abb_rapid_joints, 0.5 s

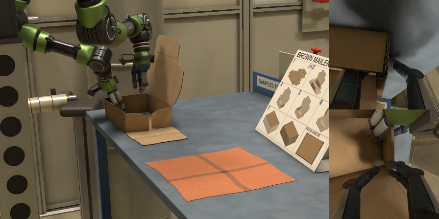R joints -51 14 78 -13 -107 -42, 382 160 116, 0 36 -93, -1 93 36, 18, tips 0 -19 146, 12 16 147, -12 16 147. L joints -25 -28 100 -41 -78 -45, 311 204 21, 34 -7 -94, 0 100 -7, 11, tips 0 14 145, 12 -14 144, -12 -14 146. Torso joints 784. Base. Camera -243 -1759 536, 34 91 -25, 93 -36 -4
T_ROB_R: MoveAbsJ [-50.5,14.4,78.3,-12.9,-107.1,-42.5], vmax, fine, tool0;
T_ROB_R: g_MoveTo 18.2;
T_ROB_R: Set_thumb [0.0,-18.9,145.5];
T_ROB_R: Set_index [11.5,16.4,146.9];
T_ROB_R: Set_middle [-11.5,16.4,146.7];
T_ROB_L: MoveAbsJ [-25.5,-28.0,100.1,-41.3,-77.6,-45.5], vmax, fine, tool0;
T_ROB_L: g_MoveTo 11.2;
T_ROB_L: Set_thumb [0.0,14.4,144.7];
T_ROB_L: Set_index [11.5,-13.6,143.7];
T_ROB_L: Set_middle [-11.5,-14.0,145.6];
Set_torso [783.6];
Set_base [0.0,0.0,0.0];

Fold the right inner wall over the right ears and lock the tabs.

T_ROB_R: MoveAbsJ [-40.3,-0.2,97.7,-9.0,-104.8,-52.2], vmax, fine, tool0;
T_ROB_R: g_MoveTo 24.3;
T_ROB_R: Set_thumb [0.0,-20.9,145.5];
T_ROB_R: Set_index [11.5,20.2,146.9];
T_ROB_R: Set_middle [-11.5,20.3,146.6];
T_ROB_L: MoveAbsJ [-24.6,-28.1,101.5,-40.9,-78.3,-47.4], vmax, fine, tool0;
T_ROB_L: g_MoveTo 31.0;
T_ROB_L: Set_thumb [0.0,24.4,145.6];
T_ROB_L: Set_index [11.5,-23.2,146.3];
T_ROB_L: Set_middle [-11.5,-23.0,146.6];
